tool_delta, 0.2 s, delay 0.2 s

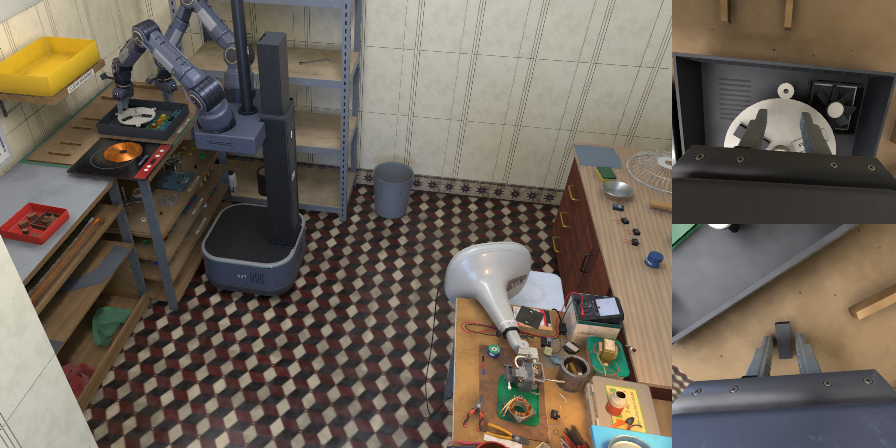R -818 1291 2601, 0 100 -1, -82 0 58, 28. L -982 1235 2424, -22 98 4, 18 0 98, 41. Base. Camera 1316, 0 62 79, 100 -1 0

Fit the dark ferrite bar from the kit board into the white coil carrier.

R501500495500500502472 L500498500 B500500500
